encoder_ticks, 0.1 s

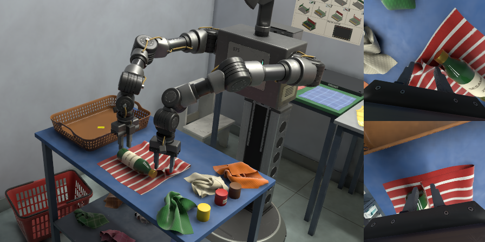R joints 93 13 -113 58 -72 14 47, 646 -203 47, 0 0 -100, -100 0 0, 30. L joints 100 -16 -144 53 -45 39 -165, 630 10 44, 0 0 -100, 42 -91 0, 50. Torso joints 699. Base. Camera 1591 918 947, -67 -58 -47, -68 73 7
3108,2197,757,2713,1230,2209,2584,30,3185,1870,413,2648,1539,2495,174,50,699,0,0,2048

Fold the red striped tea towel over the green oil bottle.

3096,2193,754,2701,1240,2205,2578,30,3171,1868,406,2638,1545,2491,174,50,699,0,0,2048
